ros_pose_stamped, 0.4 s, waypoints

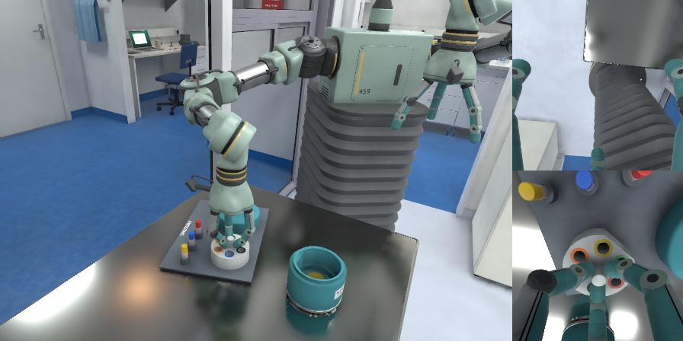R 490 -466 55, 0 0 -100, -55 84 0, 13, tips 0 -13 147, 14 8 147, -13 8 147. L 451 -43 308, 0 0 -100, 0 -100 0, 142, tips 0 82 147, 71 -41 147, -71 -41 147. Base. Camera 1069 -500 517, -88 13 -45, 12 99 5
right_pose: {position: {x: 0.4904, y: -0.4665, z: 0.0554}, orientation: {x: 0.286, y: -0.958, z: 0.001, w: 0.003}}
right_gripper: {position: 0.0132}
right_thumb: {thumb_x: 0.0000, thumb_y: -0.0131, thumb_z: 0.1473}
right_index: {index_x: 0.0135, index_y: 0.0079, index_z: 0.1473}
right_middle: {middle_x: -0.0130, middle_y: 0.0076, middle_z: 0.1473}
left_pose: {position: {x: 0.4506, y: -0.0428, z: 0.3078}, orientation: {x: -1.000, y: 0.000, z: 0.001, w: 0.001}}
left_gripper: {position: 0.1421}
left_thumb: {thumb_x: 0.0000, thumb_y: 0.0820, thumb_z: 0.1466}
left_index: {index_x: 0.0711, index_y: -0.0410, index_z: 0.1465}
left_middle: {middle_x: -0.0711, middle_y: -0.0410, middle_z: 0.1465}
base: {forward: 0.0000, left: 0.0000, turn_left: 0.000}

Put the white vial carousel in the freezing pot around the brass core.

right_pose: {position: {x: 0.4897, y: -0.4666, z: 0.0621}, orientation: {x: 0.286, y: -0.958, z: -0.003, w: -0.001}}
right_gripper: {position: 0.0000}
right_thumb: {thumb_x: 0.0000, thumb_y: -0.0016, thumb_z: 0.1404}
right_index: {index_x: -0.0033, index_y: -0.0014, index_z: 0.1372}
right_middle: {middle_x: 0.0040, middle_y: -0.0023, middle_z: 0.1374}
left_pose: {position: {x: 0.4506, y: -0.0431, z: 0.3073}, orientation: {x: -1.000, y: 0.000, z: 0.000, w: 0.000}}
base: {forward: -0.0003, left: 0.0003, turn_left: 0.000}
